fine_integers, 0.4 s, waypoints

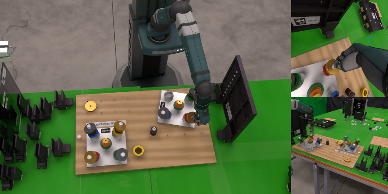R 618 39 118, -37 -17 -91, 88 25 -40, 0, tips 15 42 124, 22 52 125, 4 48 124. Base. Camera 1157 -406 1448, -46 15 -88, 22 97 6
61843,3933,11815,-17300,-23173,5423,0,1490,4177,12415,2171,5173,12523,420,4830,12423,0,0,0

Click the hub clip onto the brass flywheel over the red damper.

61852,4024,11607,-17197,-23058,5526,0,1598,4798,12233,2111,4704,12341,437,4615,12333,-19,-1,-6
